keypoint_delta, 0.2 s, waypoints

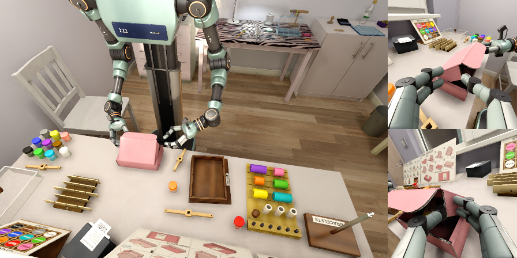R -345 733 567, 39 15 -91, -91 23 -36, 3, tips 0 -8 146, 12 9 147, -12 14 148. L -117 690 550, -89 32 -32, -33 2 94, 30, tips 0 24 145, 12 -23 147, -12 -23 147. Base. Camera 817, 1 74 67, 100 -1 0

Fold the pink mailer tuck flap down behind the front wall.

R500502500497503499506501503t500507497i500495498m500491497 L488464472511528555487519541t500500501i500500500m500500500
